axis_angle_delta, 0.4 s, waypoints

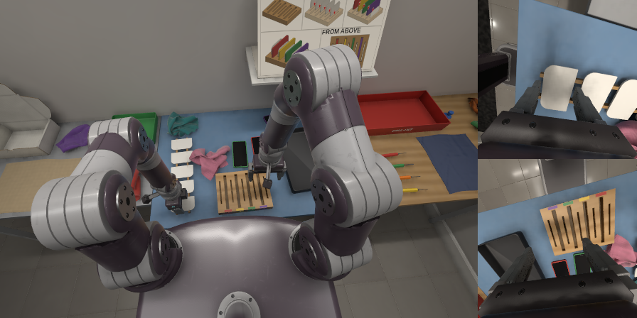R 331 -114 969, 0 0 -100, 0 100 0, 94. L 290 222 833, 0 0 -100, 100 9 0, 63. Base. Head -3 60. Camera 8 -3 1669, 50 -3 -87, -5 -100 0

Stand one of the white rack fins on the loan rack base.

right position: 0.0 0.0 0.0
left position: 0.1 0.1 -1.5; rotation: 0.30 -0.56 0.77 0.1
base: 0.0 0.0 0.0
head: -0.1 -0.1
